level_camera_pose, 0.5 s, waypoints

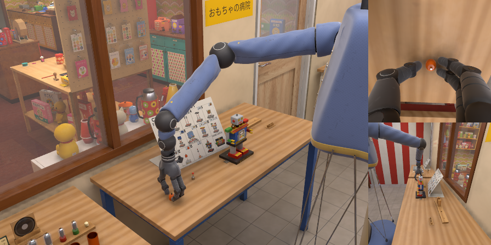R -105 972 1335, 1 100 0, 71 -1 -71, 36, tips 0 -30 176, 15 28 178, -15 28 178. Base. Camera 1000, -2 42 91, 100 5 0
R474743584501600500571499429036t500500500i500500500m500500500 B500500500

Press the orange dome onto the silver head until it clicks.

R474744584500600500571500429027t500505500i500495500m500496500
